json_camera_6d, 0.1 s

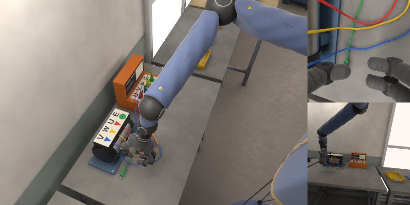R -81 248 1120, -22 63 74, 94 35 -2, 23, tips 0 -24 159, 15 22 160, -15 22 160. Camera 1099, -2 -65 -76
{"arm": {"position": [-0.081, 0.248, 1.120], "rotation": [0.271, -0.689, 0.672, 0.937, 0.349, -0.020], "gripper": 0.023, "thumb": [0.000, -0.024, 0.159], "index": [0.015, 0.022, 0.160], "middle": [-0.015, 0.022, 0.160]}}

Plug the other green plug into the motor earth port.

{"arm": {"position": [-0.101, 0.271, 1.121], "rotation": [0.159, -0.736, 0.658, 0.970, 0.241, 0.034], "gripper": 0.023, "thumb": [0.000, -0.024, 0.159], "index": [0.015, 0.022, 0.160], "middle": [-0.015, 0.022, 0.160]}}
